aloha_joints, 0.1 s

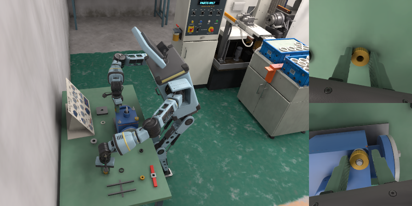R joints 122 -4 -97 79 -81 85 76, 454 102 175, 0 0 -100, 11 -99 0, 38. L joints 105 47 -102 46 99 -71 -107, 596 514 19, 1 0 -100, 96 -27 1, 28. Torso joints 429. Base. Camera 649 1460 1357, -26 -73 -63, -96 28 8
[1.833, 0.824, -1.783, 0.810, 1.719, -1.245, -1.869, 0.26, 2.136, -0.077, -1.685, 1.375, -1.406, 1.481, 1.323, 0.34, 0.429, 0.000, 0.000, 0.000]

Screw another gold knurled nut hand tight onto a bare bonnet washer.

[1.831, 0.823, -1.783, 0.807, 1.720, -1.244, -1.870, 0.00, 2.119, -0.075, -1.663, 1.376, -1.429, 1.499, 0.883, 0.34, 0.429, 0.000, 0.000, 0.000]
